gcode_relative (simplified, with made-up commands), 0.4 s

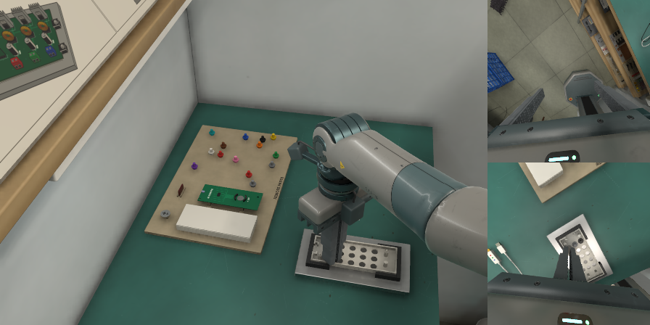R 384 -488 41, -1 0 -100, -98 21 1, 5. L 414 157 324, 0 0 -100, 0 -100 0, 128. Base. Camera 921 -188 785, -55 -52 -65, -65 76 -5

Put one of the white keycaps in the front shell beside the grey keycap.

T1 G91 G1 X-0.2 Y0.7 Z-2.9 A0.0 B0.0 C0.0 S0.1
